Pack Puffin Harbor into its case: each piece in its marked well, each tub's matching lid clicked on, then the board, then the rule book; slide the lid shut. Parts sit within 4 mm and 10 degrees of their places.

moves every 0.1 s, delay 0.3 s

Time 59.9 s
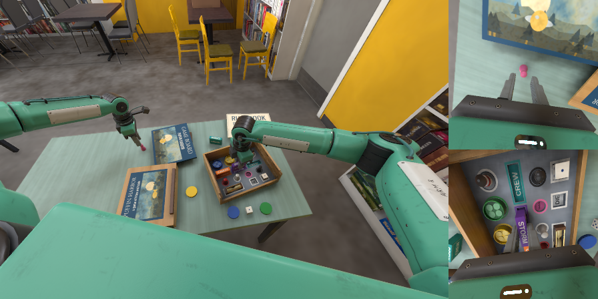C552 R517652343500600500537500407016e601583304 L398650374501600499537499407031e357558299

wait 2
R501499499 L502498499
R502499498 L503498499
hold
R501499499
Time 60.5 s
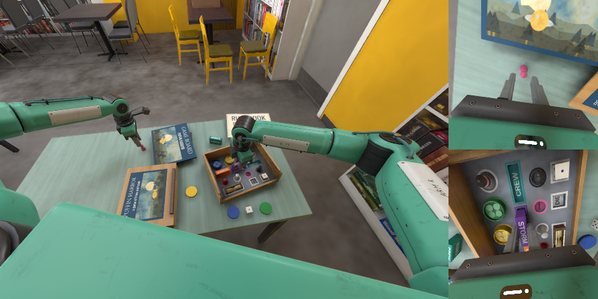C552 R517652343500600500537500407016e601583304 L398651374501600499538499407031e357558299

hold
hold
R501501499 L501505499
R501502499501500499500 L501512499
R501503499 L500514499e506501510
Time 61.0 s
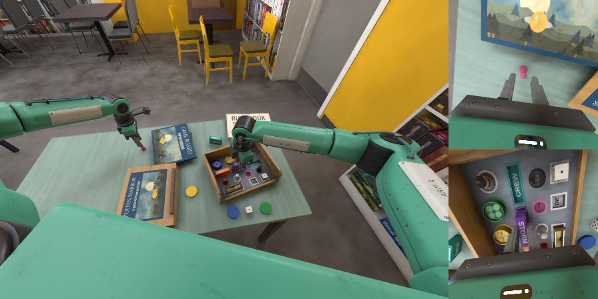C552 R517652343500600500537500407016e602583304 L399651374501600499538499407031e357558299

R500504499 L500513499e506502508
R500504498 L501508499e504502506
R501503498 L501504498500500501480
R501503499
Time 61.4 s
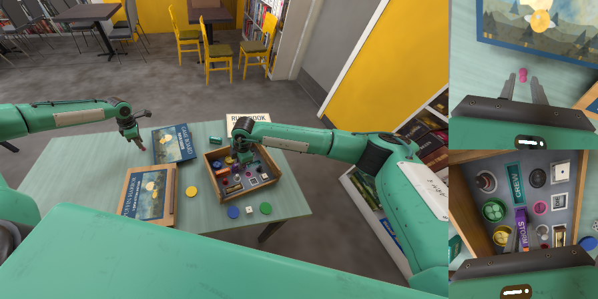C552 R517653343500600501537501407016e601584304 L399655374501600499538499407031e358559301

R501504499
hold
hold
hold
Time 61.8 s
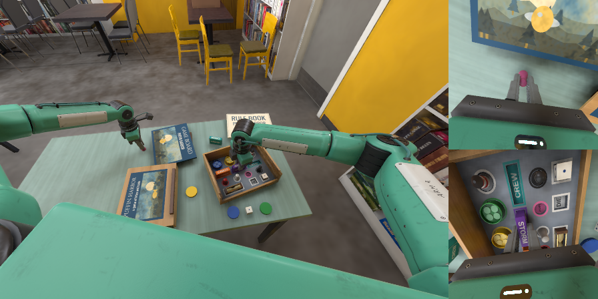C552 R517655343501600501537501407016e601585304 L399658374500600499538499407014e359559302

hold
hold
L500499499
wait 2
R501499499500500500508 L500490498
L503479498
L514466495
R501498499 L526458491
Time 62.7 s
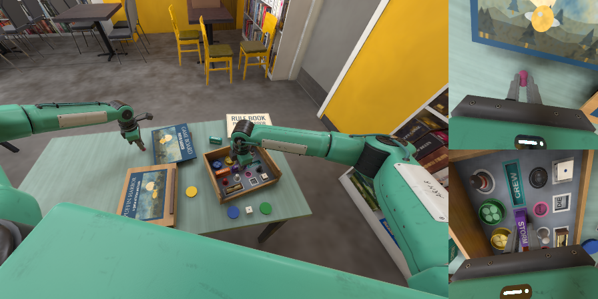C552 R517656343500600501537501407016e601585304 L399658374500600499538499407014e359559302

R501490499 L541466487
R501480497 L553479484e511491515
R502466491 L559489483
R503457483501498500500 L561493482
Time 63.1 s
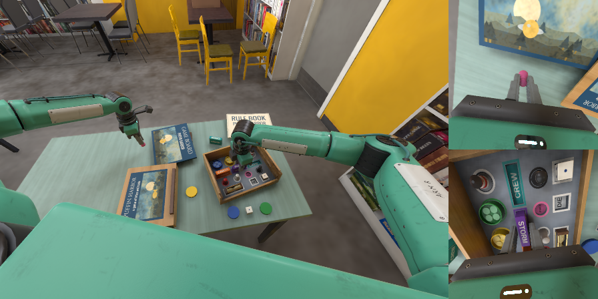C552 R518656343501600501537500407024e601585304 L404645372500600499538500407014e357556299

R503466480502488499500 L562495480
R504484480503479498514 L561495480e527496530
R505494478504474497500 L561495481e530494531
R505499476505473497500 L560495482e533495531
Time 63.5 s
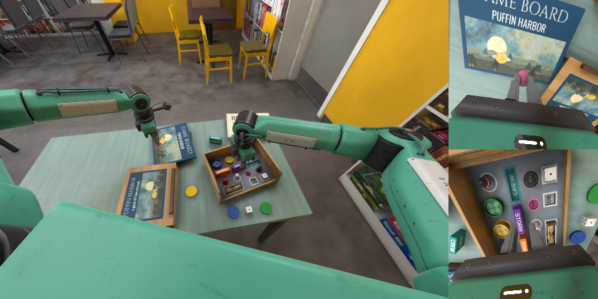C552 R518642340500600501538501407024e604578304 L429639365499600499538500407014e363553307

R505502473505474498500 L560495482e537497531
R505505471504474498500 L560495481e542498531
R505506470504474497500 L561494481e545498530
R505507469504474497500 L561494481e548499528
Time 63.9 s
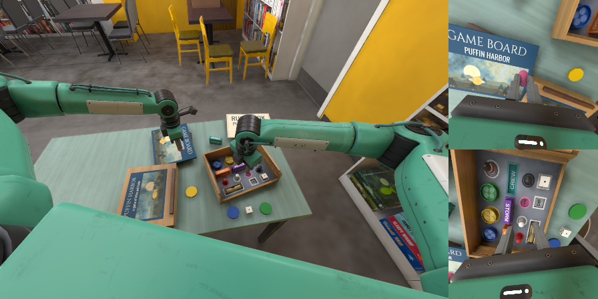C552 R519638330503600508568504427038e608574303 L455638357499600499538500407014e376552320

R505508466504474498500 L560495481e550500525
R506509465504474498500 L560495482e551500522
R506510467505474497500 L560495481e554499519
R504512469505474497500 L560496481e556500516
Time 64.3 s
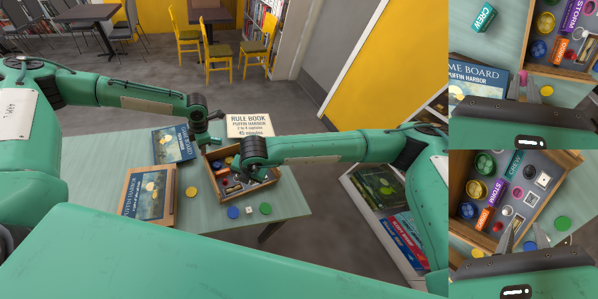C552 R521642318502599516592505460038e612573301 L481636349499600499538500407014e395551333

R503514474504475498500 L559503482e557507513
R502514481503478498500 L555513483e554514509
R501517486502486499500 L541530486e544523505
R500517492e502507499 L525542492e530528502
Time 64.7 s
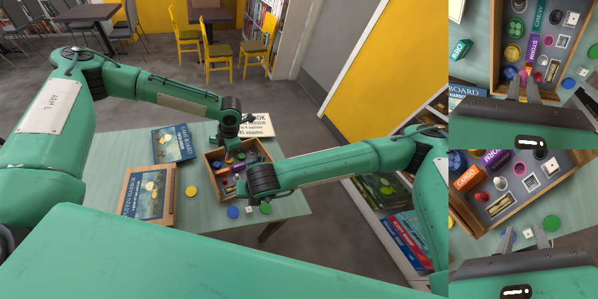C552 R523646303498597523600502500038e614573300 L507634341499600499538500407014e420550342

R499509496e500506499 L511537497e517523499
R499503498 L502526498501501499500e505515500
L499511499
hold
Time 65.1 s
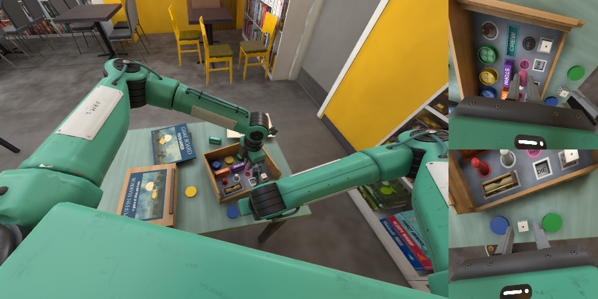C552 R523654298494596526598500522038e614576299 L526646335499600499538499407014e439559344

L499499500
hold
hold
hold
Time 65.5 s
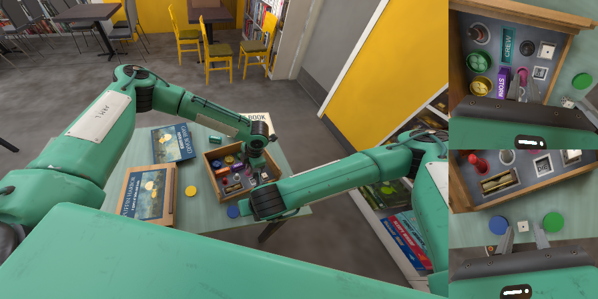C552 R524653297494596526598500521038e614576299 L527651335500600500537500407014e441561344

R499499500
L499500499
hold
R499500499 L499499500
hold
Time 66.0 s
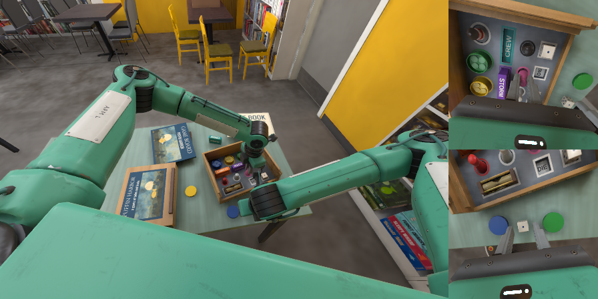C552 R523653297494596526598500521038e614576299 L526651335500600500537500407014e441561344

hold
R499504499 L500501499
R499509499 L500502499
R500511499 L500503499
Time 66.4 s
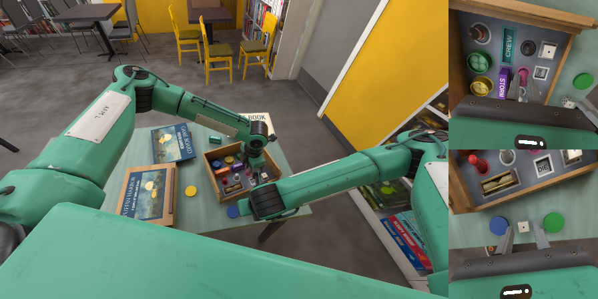C552 R523653297494596526598500521038e614576299 L526652335500600500537500407014e441561344

R500510499 L500504499
R500507499 L500504499
R499503499500500500480 L500503499
R499501499 L499503499
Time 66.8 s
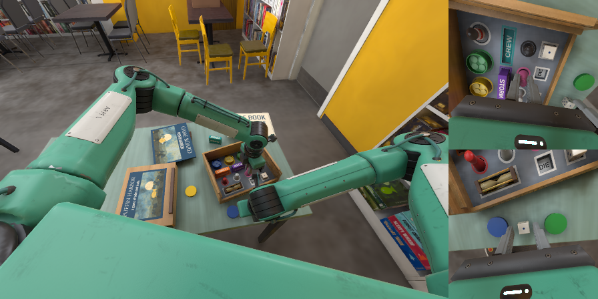C552 R523656297494596526598500521038e614578299 L526653335500600500537500407014e441562344

L499504499
hold
hold
hold
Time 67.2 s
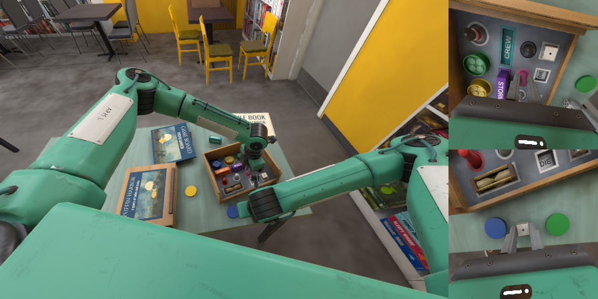C552 R523659297494597526598500521022e614580299 L526655335500600500537500407014e442563344

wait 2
L500499499500500500510
L499499499500500500509
hold
L500498499
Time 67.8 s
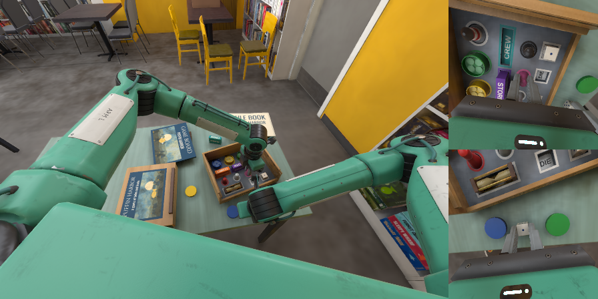C552 R523659297494597526598500521022e614580299 L526655335500600500537500407014e442564344

L500492499
R499498499 L499482500
R500493500 L496468504
R501486504 L491458509500501500500
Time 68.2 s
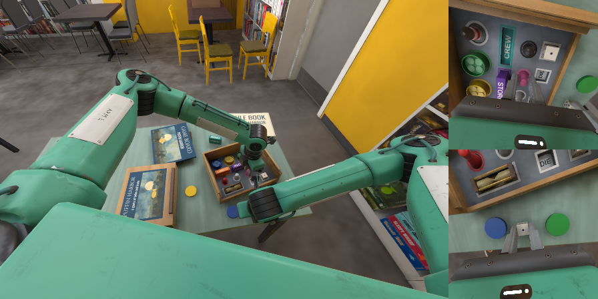C552 R523659297494597526598500521022e614580299 L526655335500600500537500407023e442564344

R504480517500497500500 L481461522500507500500e477476499
R508479532500494500500 L472473534500514500509e471482497
R512482544500494500500 L467487542500517500500e468492496
R513488549500494500500 L465498544500517500500e470504496
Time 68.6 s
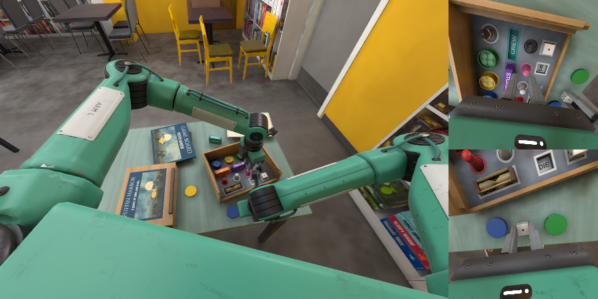C552 R523656298494596526598500521022e614577299 L524642338500600500536500407023e437557344

R513495549501493500500 L464501546500516500500e473505496
R511505541501493500500 L463504544500516500500e478504496
R507511524 L464505544500516500500
R503513508 L465507544501515500500
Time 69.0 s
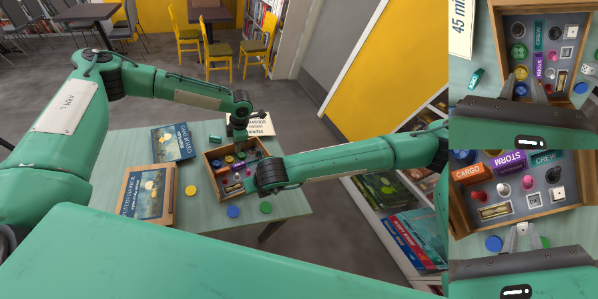C552 R528648316492597524595500530022e620565297 L511635355500600500514500401032e424552342

R500509500 L469517537501514501500
L475525530501512501500
L487524517501507500500
L495518506
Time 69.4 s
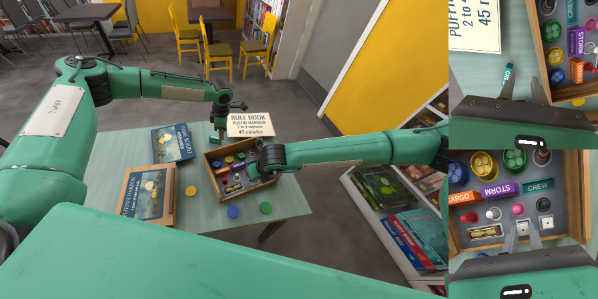C552 R532652328490596524593500536022e621565296 L496638375500600499490499400032e414555340

L500509499
L501502498500500500500
hold
hold
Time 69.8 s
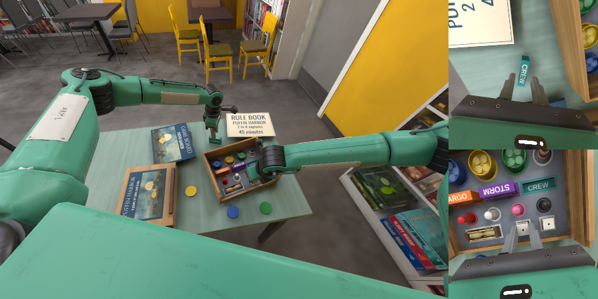C552 R532653328490596525593500536022e621566296 L489649384500600499479499402032e413561340

hold
hold
R500499499500499500500
L501499498
hold
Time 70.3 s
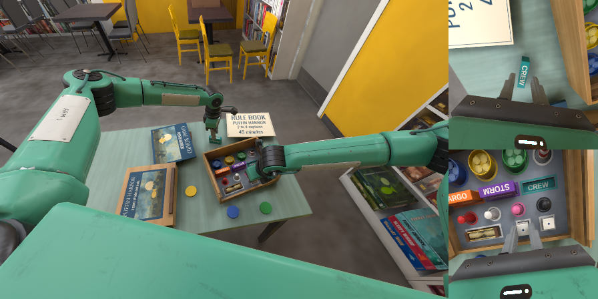C552 R532653328490596525593500536022e621566296 L489649384500600499479499402032e413562340

hold
hold
R500501499 L500505499e504502501
R500503499 L500512499e507506502
R500503499 L500514499e506507501
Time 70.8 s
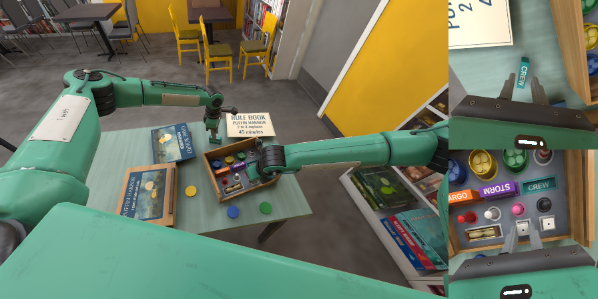C552 R532653328490596524593500537022e621566296 L489649384500600499479499402032e413562340

R500503499 L500513499
R500504498 L500509499
R500504499 L500504499501500500482
R500503500
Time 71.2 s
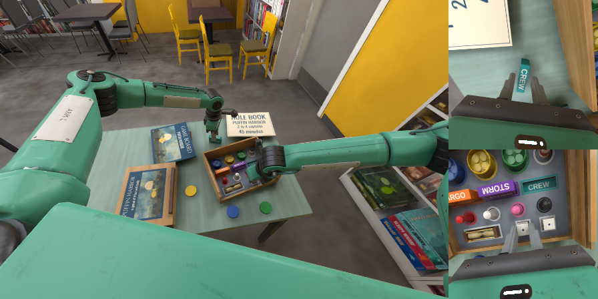C552 R532654328490596524593500537022e621566296 L489654384500600499479499402032e415563340

R500503499
R500502499
hold
hold
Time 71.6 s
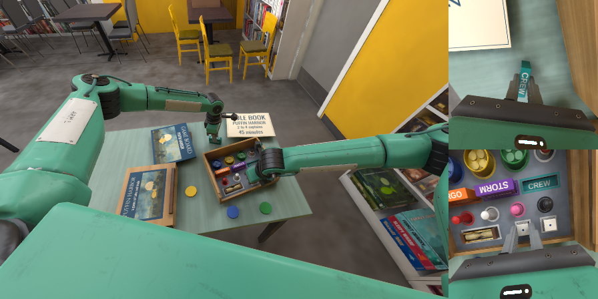C552 R532657328490596524593500537022e621568296 L489657384500600500479500402016e415565341

hold
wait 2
R500499499500500500510 L500491499
R500499499500500500505 L501481498
L505466495
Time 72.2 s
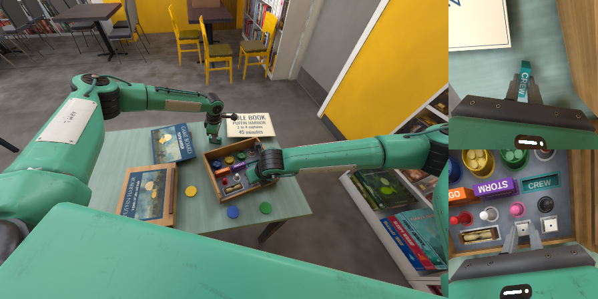C552 R532657328490596525593500537022e621568296 L489657384500600500479500402016e415565341

R500498499 L511456490500499500500
R500492498 L523457482500492500500e509478502
R501484496 L534466474500485500500e521479505
R505476488498503499500 L543480468500483500500
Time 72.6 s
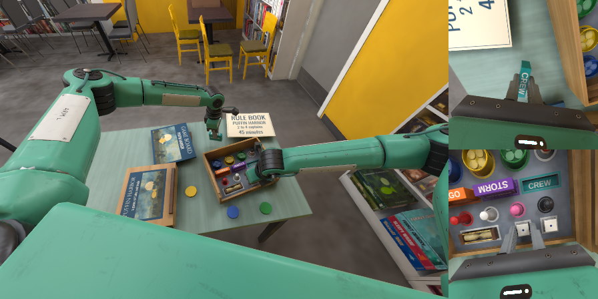C552 R532657328490596524593500537027e621568296 L491646382500600500479500402016e414561340

R508473476495506499535 L547491464499482500500
R512485461491509498500 L547497463499482500500
R516501450487513496500 L547500464500481500500e540501505
R516514450485514496500 L547506464500480500500e542501503
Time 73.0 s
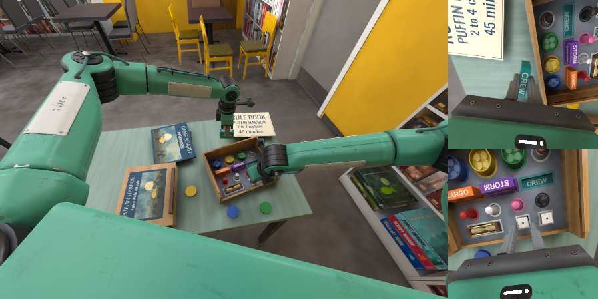C552 R533649324492597523594500534027e622564295 L506634371500600500500500400016e420552342

R513520457487513497500e504513495 L543513467500481500500
R508521472492508498500e502512497 L533527475499487500500
R503516488e500511498 L521536484500494499500
R500510496 L508534492
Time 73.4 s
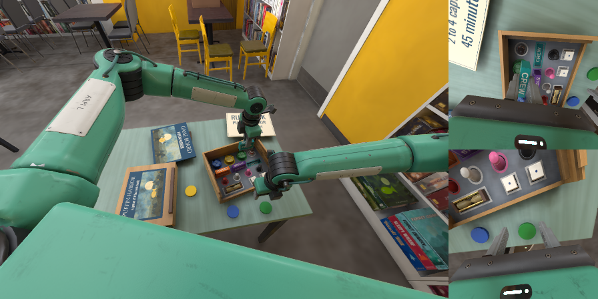C552 R539650305498600505599501515062e626564292 L527635355499600500529500404016e437551344

L501521497
L499509499
L499502499
hold
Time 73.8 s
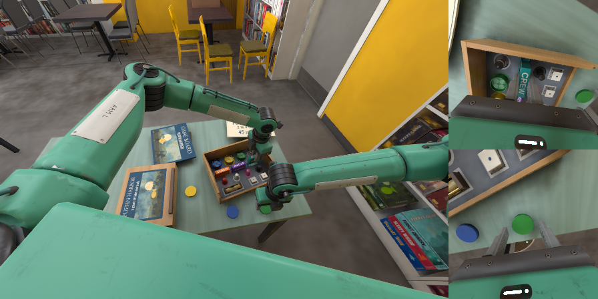C552 R541657300500600501599500511062e627569291 L534650349499600500537500407016e448560343

hold
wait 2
L498499499
L498499500
hold
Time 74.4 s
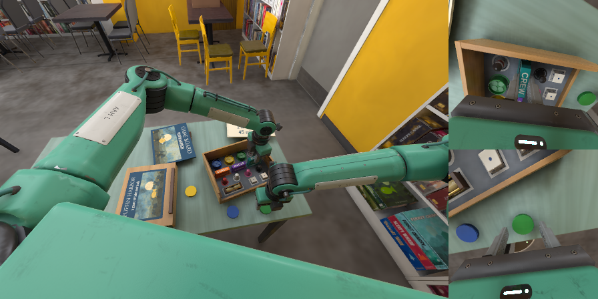C552 R541657300500600501599500511062e627569291 L535652349500600500537500407016e449561344

hold
L499499499
hold
R499502499 L499500499
R499505499 L500501499
R499508499 L500502499
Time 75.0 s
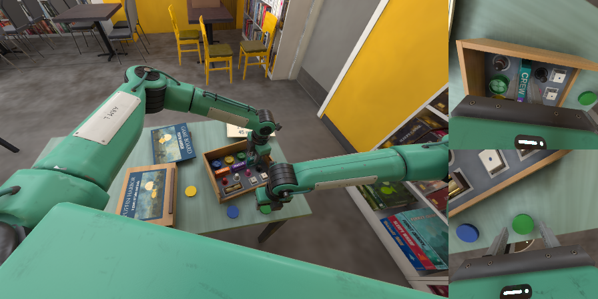C552 R541657300500600501599500511062e627569291 L534652350500600500537500407016e448561344

R500509499 L500503499
R500507499 L499504499
R499504499 L499504499
R499502500500500500480 L499503499
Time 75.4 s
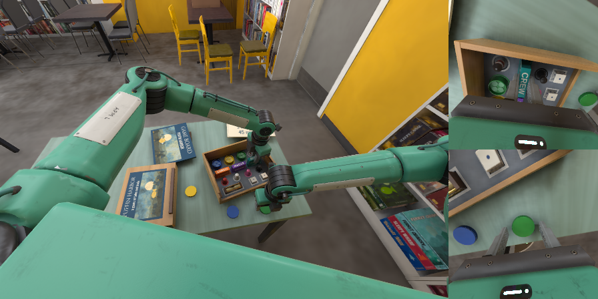C552 R540660300500600501599500511062e626571291 L534653350500600500537500407016e448562344

L499503499
L499503500
hold
hold
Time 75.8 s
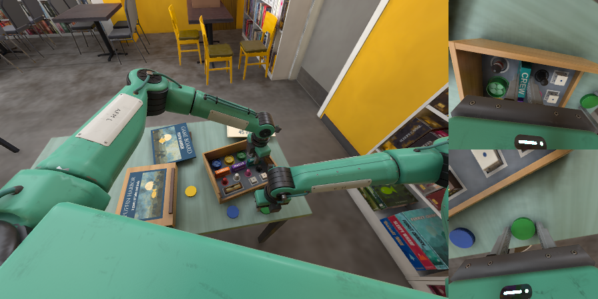C552 R540662300500600500599500511046e626572291 L534655349500600500537500407016e449563343

R499499499500500499495
hold
hold
hold
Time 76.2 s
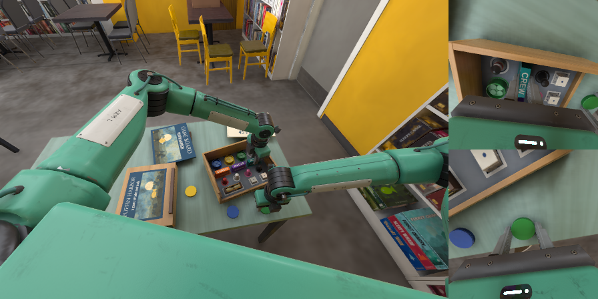C552 R541662300500600500599500511046e626572291 L534655350500600500537500407016e449564343

L499499499500500500508
hold
hold
L499497499
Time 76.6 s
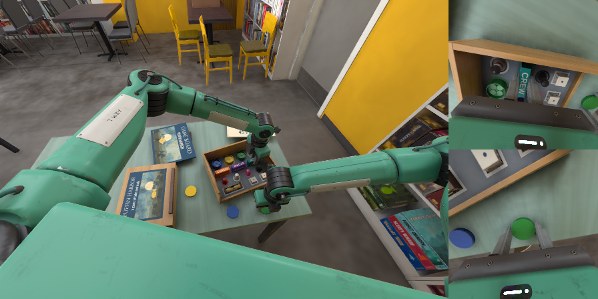C552 R540662300500600500599500511046e626572291 L534655350500600500537500407018e449564343

L499490499
L498480499
L493465496
L485454491
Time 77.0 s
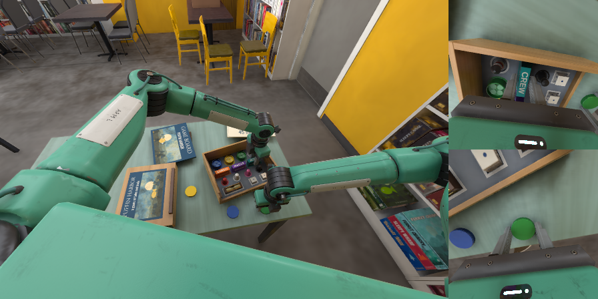C552 R540662300500600500599500511046e626572291 L534655350500600499537500407024e449564343

L468460483500503500500e467474500
R499498499 L454475476500506500538e455480498
R498491500 L446491474500507500500e450489495
R497483505500501500500 L443501472499507500500e449494492
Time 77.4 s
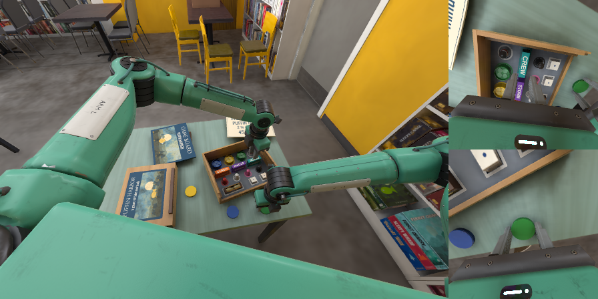C552 R540662300500600500599500511046e625572291 L529639347500600500537500407024e443556344

R493476520500503500500 L443504471499506501500
R488473536500505500500 L443504471499506501500
R483477548500506500500 L442506471499506500500
R481483554500507500500 L443506472500506500500
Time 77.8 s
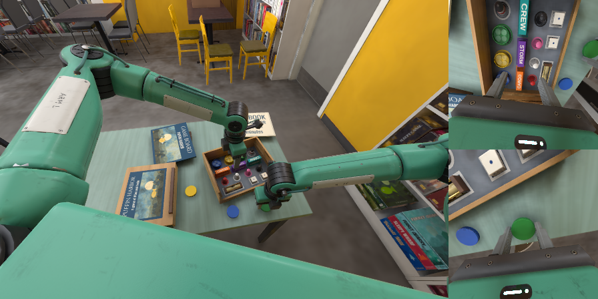C552 R540657302500600500600500510046e626570292 L506635336500600500527500404062e422549342

R480486556500507500500 L444511472500507501500e450503477
R481486556501507500500 L448518473499507501500
R482486556501507500500 L460532479499504501500
R482488556501506500500 L474542485500502501500
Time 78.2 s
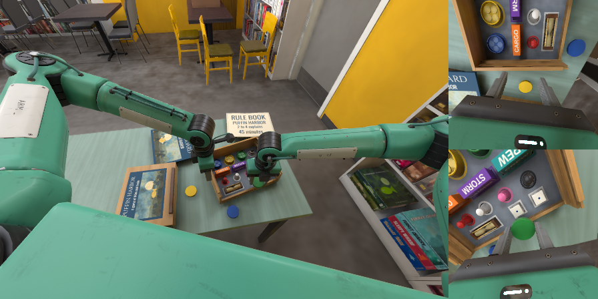C552 R533648324500600499600500500046e619564298 L481638324500600500518500402062e398549334

R483496554501507500500 L487537492
R485506546501507500500 L496524497
R491513528 L500511499500500500500
R497515509
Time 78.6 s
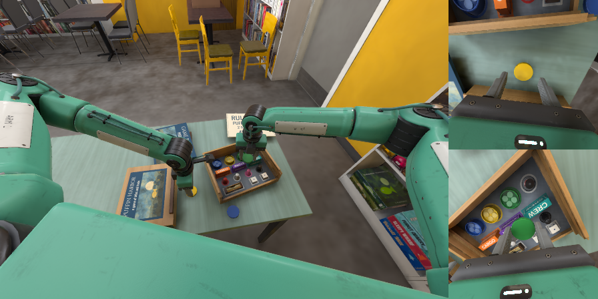C552 R525643349501600499599499490046e606563306 L466653316500600499512499401062e383557326

R501510500
hold
L501499499
hold
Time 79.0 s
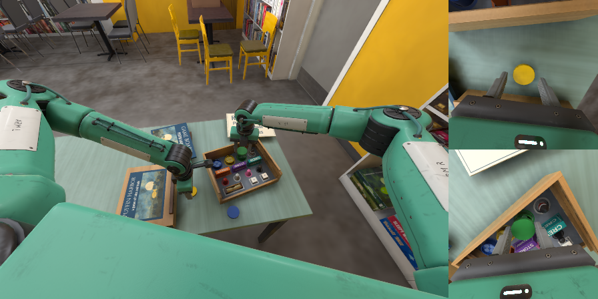C552 R521648359501600500599499485046e596567309 L465657316500600499512499401062e383561326

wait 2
R501499498 L502499498
R502499498
hold
L501499499
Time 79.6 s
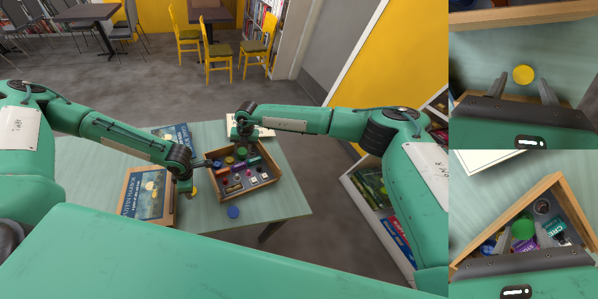C552 R521649359501600500599499485046e596568309 L465657316500600499512499401062e383561326

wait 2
R501503499 L501503499e503498503
R501507499e497502501 L501507499
R501509498 L501509499
R500507499500500501500 L500508499
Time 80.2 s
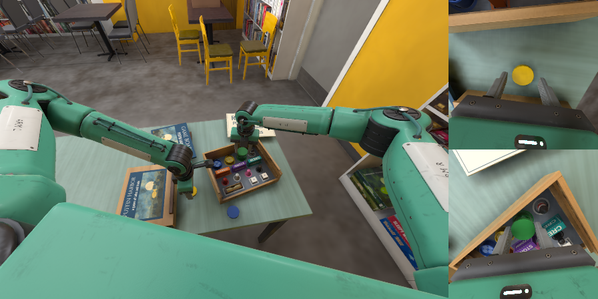C552 R522649359501600500599499485046e596568309 L466657316500600499512499401062e384561326

R500506499 L500506499
R500504499 L501503499500500500479
R501504498 L501501499
R501504499
